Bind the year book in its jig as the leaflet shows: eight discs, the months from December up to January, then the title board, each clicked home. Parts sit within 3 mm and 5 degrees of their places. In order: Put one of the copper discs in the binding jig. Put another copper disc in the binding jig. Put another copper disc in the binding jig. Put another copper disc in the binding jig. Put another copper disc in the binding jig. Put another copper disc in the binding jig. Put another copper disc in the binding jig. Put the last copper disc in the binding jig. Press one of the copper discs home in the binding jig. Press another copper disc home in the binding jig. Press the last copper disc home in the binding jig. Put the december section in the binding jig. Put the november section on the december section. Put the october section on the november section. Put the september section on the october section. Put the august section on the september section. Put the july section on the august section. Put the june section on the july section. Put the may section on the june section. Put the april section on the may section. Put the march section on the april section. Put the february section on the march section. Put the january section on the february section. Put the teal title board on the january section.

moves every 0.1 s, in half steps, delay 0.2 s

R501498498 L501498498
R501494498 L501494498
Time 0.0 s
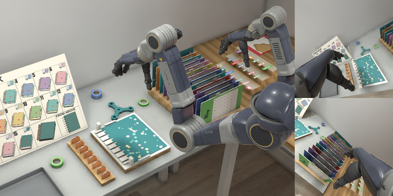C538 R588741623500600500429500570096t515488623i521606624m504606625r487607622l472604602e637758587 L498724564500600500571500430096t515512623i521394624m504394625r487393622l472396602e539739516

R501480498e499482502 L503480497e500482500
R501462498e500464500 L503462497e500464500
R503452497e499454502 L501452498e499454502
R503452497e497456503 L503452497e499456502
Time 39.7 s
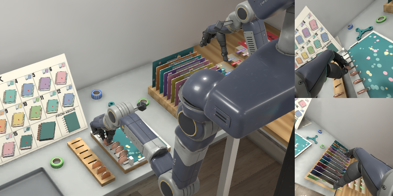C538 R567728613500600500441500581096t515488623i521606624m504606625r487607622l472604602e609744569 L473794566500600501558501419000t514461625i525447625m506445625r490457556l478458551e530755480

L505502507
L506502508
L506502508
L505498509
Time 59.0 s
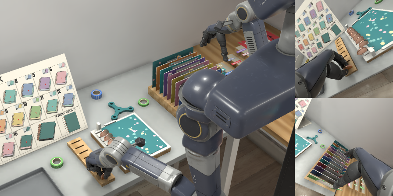C538 R567728613500600500441500581096t515488623i521606624m504606625r487607622l472604602e609744569 L472800530500600500558500419003t515463625i524445626m507444626r490460566l479461560e548756462

L501498498t501490497i499504498m499503498r500500499l500500499
L501496498t502484494i498506497m499506496r500500497l500500497
L501484498t502483493i498508497m499507496l501500497
L500470500t502483494i498509497m499509496r500500497
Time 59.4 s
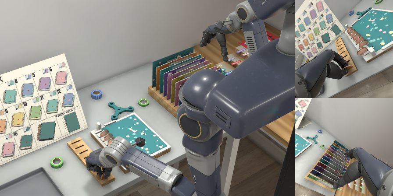C538 R567728613500600500441500581096t515488623i521606624m504606625r487607622l472604602e609744569 L473800530500600500558500419001t515461624i524446626m506445625r490460565l479461558e548756462

L499452507t502483494r500500497l501499498
L496444520l500500498
L484462554m500508496r500500497l500500498
L472486585r500500497l500500498
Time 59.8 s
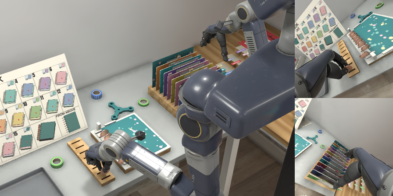C538 R567728613500600500441500581096t515488623i521606624m504606625r487607622l472604602e609744569 L472790532500600500558500419000t515461624i524446626m506446626r490460561l479460555e545756464

L465498600
L465500603i498509496r500499498l500499498
L466498602
L468498600
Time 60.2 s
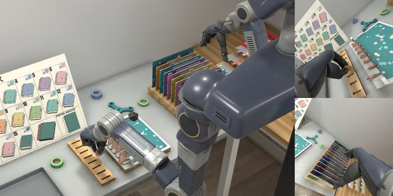C538 R567728614500600500441500581096t515488623i521606624m504606625r487607622l472604602e609744569 L465789554501600499558499419000t515461624i524446626m506446626r491460558l479460553e531756478

L472500598r499499499l500499499
L480504592
L501514568
L522522539r500499499l500499499
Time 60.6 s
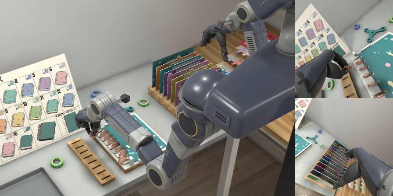C538 R567728613500600500441500581096t515488623i521606624m504606625r487607622l472604602e609744569 L459789576501600499558499419000t515461624i524446625m506446626r490459557l478459552e519750493

L521516515
L509504502
hold
hold
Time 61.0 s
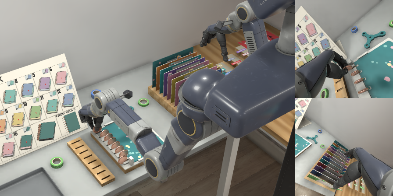C538 R567728613500600500441500581096t515488623i521606624m504606625r487607622l472604602e609744569 L462793581500600500558500419000t515461624i524446625m506446626r490458556l478458551e519749495

hold
hold
L501504498
L501508498
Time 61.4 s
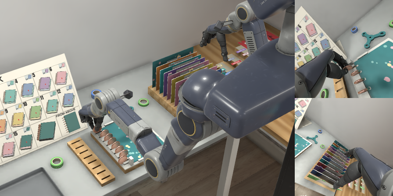C538 R567728613500600500441500581096t515488623i521606624m504606625r487607622l472604602e609744569 L462793581500600500558500419000t515461624i524446625m506446626r490458556l478458551e519749495

L498508496
L494502495
L493502496
L491502498
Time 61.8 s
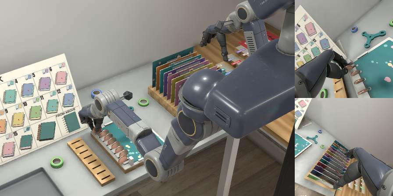C538 R567728613500600500441500581096t515488623i521606624m504606625r487607622l472604602e609744569 L461794581500600500558500419000t515461624i524447625m506446626r490458556l478458551e519749495

L494502501
L500500503
L503498505
L505498507
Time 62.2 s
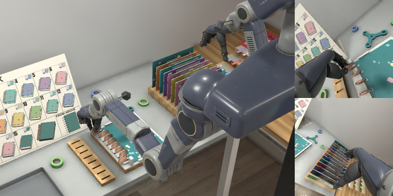C538 R567728613500600500441500581096t515488623i521606624m504606625r487607622l472604602e609744569 L460794582500600500558500419000t514461624i524447625m506446626r490458556l478458551e519749496

L507500501
L508502494
L506502492
L504502495
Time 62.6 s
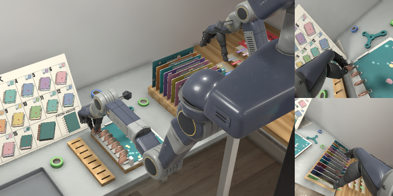C538 R567728613500600500441500581096t515488623i521606624m504606625r487607622l472604602e609744569 L461795582500600500558500419000t514461624i524447625m506445626r490458556l478458551e519749496

hold
hold
L501500498
L501502498
hold
